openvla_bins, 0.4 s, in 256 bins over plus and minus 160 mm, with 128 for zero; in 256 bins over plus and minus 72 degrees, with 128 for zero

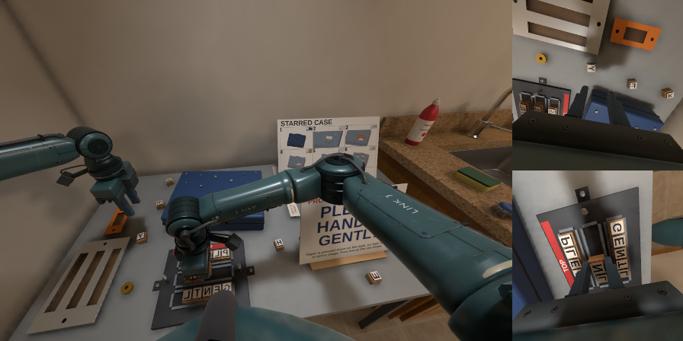R -130 248 462, 0 78 63, 15 62 -77, 27. L -358 102 521, 1 78 63, -15 -62 77, 35. Base. Camera 549, 0 -78 -62

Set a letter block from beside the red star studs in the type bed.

128 131 130 128 128 128 1 128 128 128 128 128 128 80 128 128 128
